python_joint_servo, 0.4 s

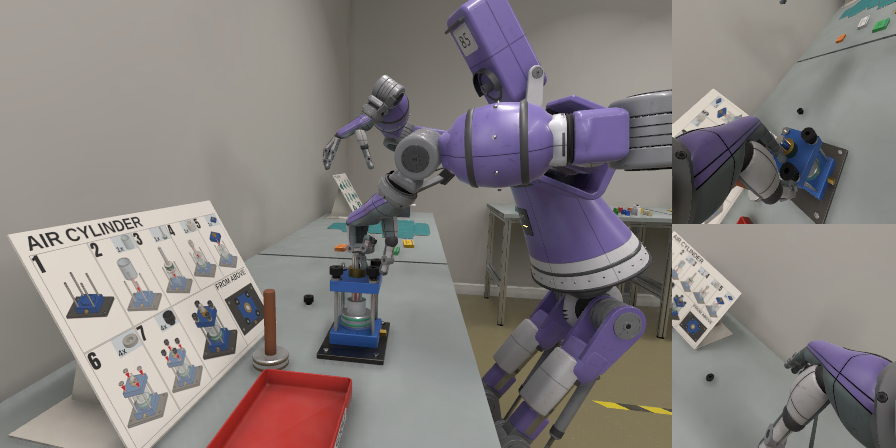R joints 125 37 -71 114 -109 100 -108, 496 -80 339, 0 0 -100, 100 0 0, 96, tips 15 -12 123, 21 106 124, 4 106 125, -13 107 122. L joints 136 85 -116 110 104 -51 -24, 453 325 165, -1 1 -100, -73 69 2, 16, tips 15 -25 124, 15 -69 125, 7 -43 73, -10 -41 66. Torso joints 437. Base. Camera 505 1025 350, 2 -99 -16, -100 -2 0
right.servo_j([2.178, 0.646, -1.243, 1.993, -1.910, 1.742, -1.887])
right.gripper.move(0.096)
right.move_thumb(0.015, -0.012, 0.123)
right.move_index(0.021, 0.106, 0.124)
right.move_middle(0.004, 0.106, 0.125)
right.move_ring(-0.013, 0.107, 0.122)
left.servo_j([2.376, 1.480, -2.016, 1.926, 1.812, -0.893, -0.413])
left.gripper.move(0.016)
left.move_thumb(0.015, -0.025, 0.124)
left.move_index(0.015, -0.069, 0.125)
left.move_middle(0.007, -0.043, 0.073)
left.move_ring(-0.010, -0.041, 0.066)
torso.move(0.437)
base.move(0.000, 0.000, 0.000)

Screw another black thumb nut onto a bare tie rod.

right.servo_j([2.178, 0.646, -1.243, 1.993, -1.911, 1.742, -1.888])
left.servo_j([2.343, 1.508, -1.977, 2.189, 1.121, -1.003, 0.767])
left.move_middle(0.007, -0.043, 0.074)
left.move_ring(-0.010, -0.040, 0.065)
